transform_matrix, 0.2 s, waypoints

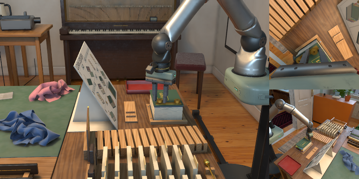R 522 292 101, 0 0 -100, 86 -51 0, 32. Base. Camera 689 1434 575, -5 -93 -35, -100 6 1
matrix: 0.513 0.859 -0.001 0.522 0.859 -0.513 0.001 0.292 0.001 -0.002 -1.000 0.101; gripper: 0.032
base: 0.000 0.000 0.000

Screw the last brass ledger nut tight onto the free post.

matrix: 0.221 0.975 -0.001 0.521 0.975 -0.221 0.001 0.292 0.001 -0.002 -1.000 0.101
